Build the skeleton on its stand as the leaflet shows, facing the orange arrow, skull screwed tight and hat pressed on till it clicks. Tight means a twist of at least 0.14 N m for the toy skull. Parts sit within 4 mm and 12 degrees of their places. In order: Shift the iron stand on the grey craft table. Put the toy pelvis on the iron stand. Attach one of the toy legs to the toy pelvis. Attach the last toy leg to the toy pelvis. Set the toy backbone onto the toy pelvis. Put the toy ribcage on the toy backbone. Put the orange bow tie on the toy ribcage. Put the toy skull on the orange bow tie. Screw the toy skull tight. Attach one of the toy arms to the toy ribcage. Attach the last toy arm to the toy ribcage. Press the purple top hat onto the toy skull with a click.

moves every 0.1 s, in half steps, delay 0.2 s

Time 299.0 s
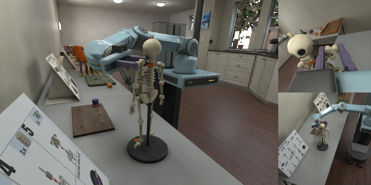C518 R505514356576501435437525426031e503498460

R500512500
R500510500
R500508500
hold
hold
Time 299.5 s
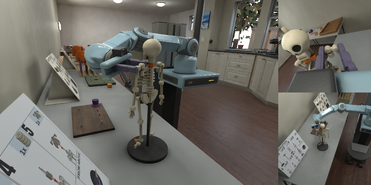C518 R505517356576501435437525426031e503500460

R500500500
hold
R500500500500500500510
R500500500500500500507
hold
hold
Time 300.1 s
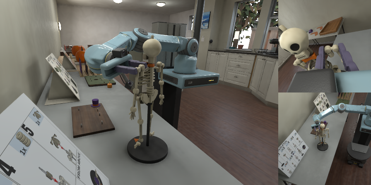C518 R505517356576501435437525426036e503500460

hold
R499500504
R495498509
R481498518
R468500527501500501500
R453506541507500504500
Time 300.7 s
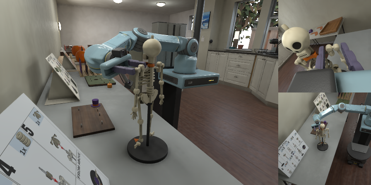C518 R504517358576501436437525426038e501500462

R444510554515500508500
R437520565520502510500
R436532572525502511500
R442544577528502514500
R448550580529502515500
